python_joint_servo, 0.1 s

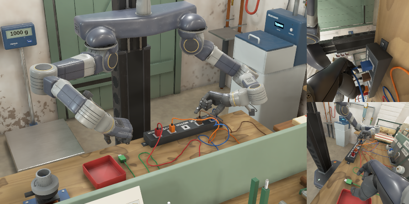R joints 58 94 -93 66 137 -103 -68, 420 -296 126, -42 1 -91, 1 100 1, 24, tips 15 20 124, 15 74 125, 7 43 74, -10 40 66, -22 39 59. L joints 55 57 -78 89 127 -107 -153, 340 103 74, -4 -86 -51, 100 0 -8, 25, tips 15 -20 124, 15 -75 125, 6 -44 70, -10 -40 63, -21 -39 59. Torso joints 468. Base. Camera 1516 -716 900, -78 40 -48, 46 89 0
right.servo_j([1.010, 1.646, -1.615, 1.152, 2.394, -1.806, -1.184])
right.gripper.move(0.024)
right.move_thumb(0.015, 0.020, 0.124)
right.move_index(0.015, 0.074, 0.125)
right.move_middle(0.007, 0.043, 0.074)
right.move_ring(-0.010, 0.040, 0.066)
right.move_little(-0.022, 0.039, 0.059)
left.servo_j([0.954, 0.997, -1.354, 1.558, 2.218, -1.874, -2.664])
left.gripper.move(0.025)
left.move_thumb(0.015, -0.020, 0.124)
left.move_index(0.015, -0.075, 0.125)
left.move_middle(0.006, -0.044, 0.070)
left.move_ring(-0.010, -0.040, 0.063)
left.move_little(-0.021, -0.039, 0.059)
torso.move(0.468)
base.move(0.000, 0.000, 0.000)

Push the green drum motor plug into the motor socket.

right.servo_j([1.009, 1.644, -1.616, 1.152, 2.393, -1.805, -1.185])
left.servo_j([0.964, 1.021, -1.333, 1.568, 2.245, -1.890, -2.620])
left.move_thumb(0.015, -0.019, 0.124)
left.move_middle(0.006, -0.044, 0.074)
left.move_ring(-0.010, -0.040, 0.065)
